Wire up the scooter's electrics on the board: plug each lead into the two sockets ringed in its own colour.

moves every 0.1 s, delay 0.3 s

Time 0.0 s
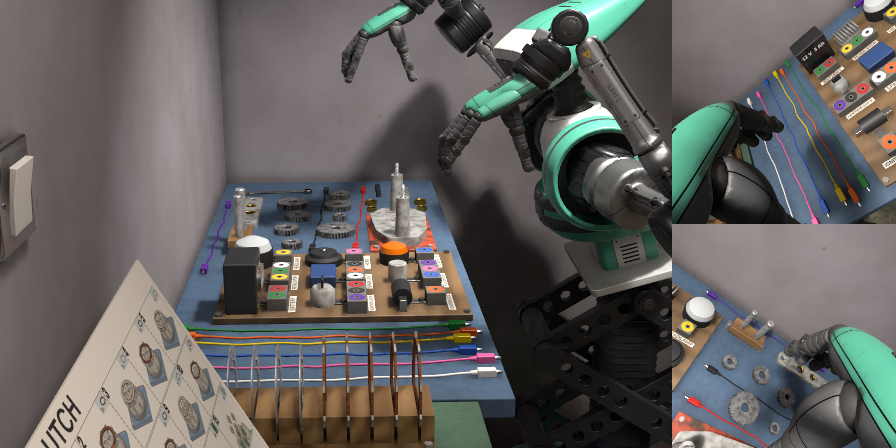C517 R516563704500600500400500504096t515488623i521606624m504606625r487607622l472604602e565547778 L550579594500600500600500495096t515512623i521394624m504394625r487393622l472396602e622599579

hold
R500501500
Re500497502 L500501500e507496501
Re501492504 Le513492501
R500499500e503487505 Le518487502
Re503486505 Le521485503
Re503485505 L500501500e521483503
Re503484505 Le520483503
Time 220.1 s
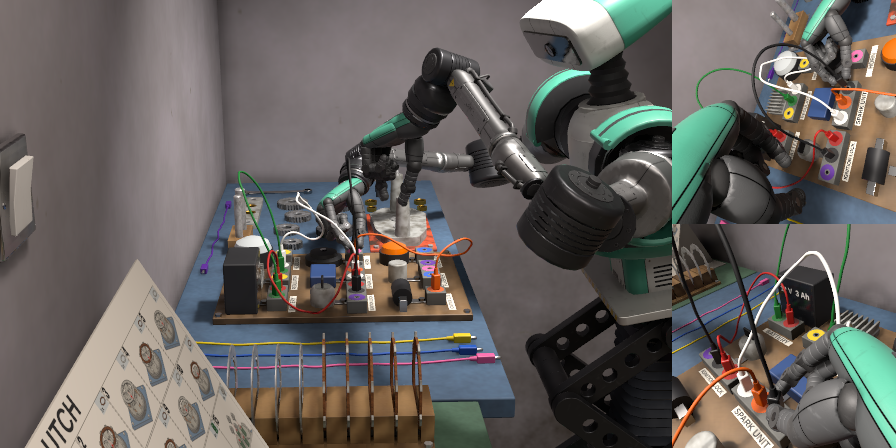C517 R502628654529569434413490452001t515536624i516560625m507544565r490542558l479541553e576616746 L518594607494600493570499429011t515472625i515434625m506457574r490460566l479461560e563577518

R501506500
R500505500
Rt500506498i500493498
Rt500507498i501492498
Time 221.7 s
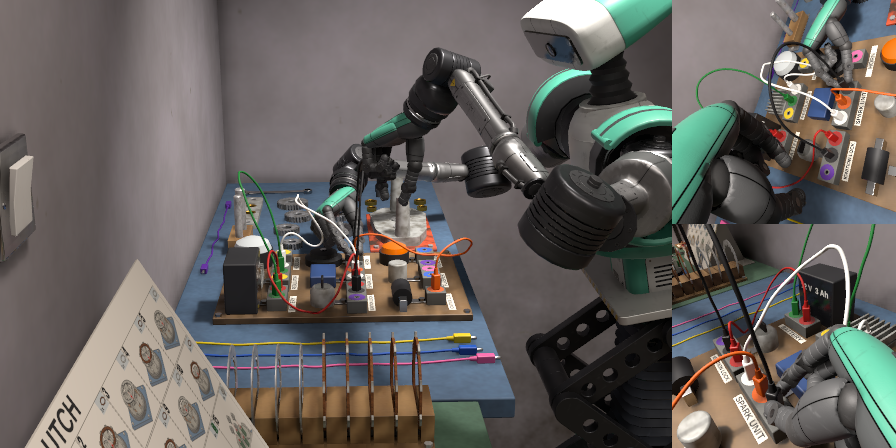C517 R502632654537569438423485438000t518538624i516560625m507545563r490543556l478542551e573619741 L518594607494600493570499429011t515472625i515434625m506457574r490460566l479461560e563577518

R500503500t499512496i503486495
R500501500500500500500t498505498i501492497m500498503r500499502l501499503
Rt497495500i500501499m500497506r500499504
R500500499501500500500t497491500i499505500m499499510r500498505l501498507
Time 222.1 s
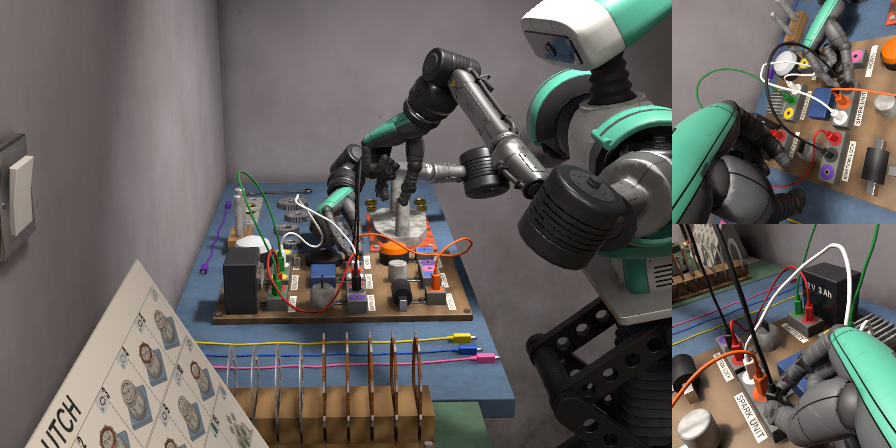C517 R502632654538569438424486437000t518538624i516560625m507545563r490543556l478542551e573620741 L518594607494600493570499429011t515472625i515434625m506457574r490460566l479461560e563577518

R500498499506501502500t497491501i499506501l500499504
R501493497512502504500e494484506
R502491496516503506500t500498500m500500502r500500502l500500502
R502491496517503506500m500500501
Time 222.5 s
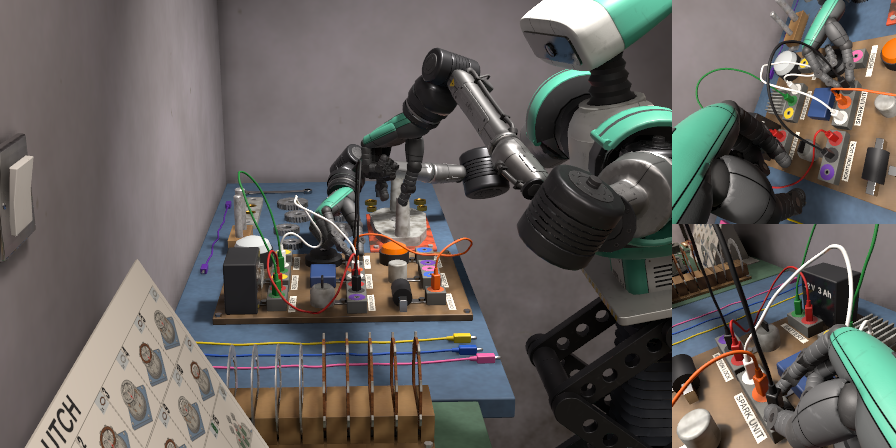C517 R502632654538569438424485437001t517535624i516560625m507543567r490542559l479540554e573620741 L518594607494600493570499429011t515472625i515434625m506457574r490460566l479461560e563577518

R502492496516502506500i500499500r500500502
R501492496516502506500r500500502l500500501
R501492496516502506500
R502493497515503506500r500500502
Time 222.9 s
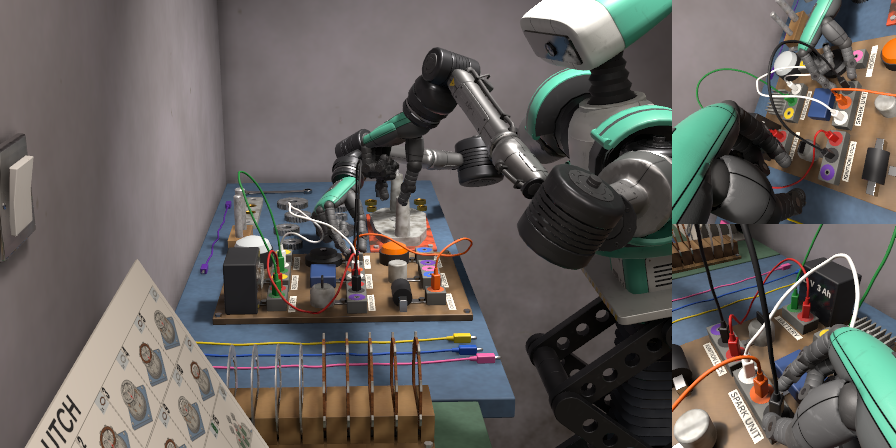C517 R502630653531582452422493438011t515528624i515566626m506543574r490541563l479539558e570613743 L518594607494600493570499429011t515472625i515434625m506457574r490460566l479461560e563577518

R501495498510502504500
hold
hold
hold
